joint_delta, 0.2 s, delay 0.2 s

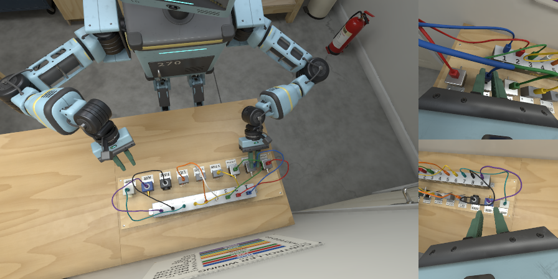R joints 106 59 -67 122 78 -85 40, 498 -243 1097, 46 17 -87, 36 -93 1, 24. L joints 92 54 -87 123 23 -71 82, 550 227 954, 78 -1 -63, 1 -100 2, 15. Torso joints 453. Base. Camera 706 -73 1847, -31 14 -94, 19 98 9

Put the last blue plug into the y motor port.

R500500500499500498498500 L499497498501499494499485 B500500500
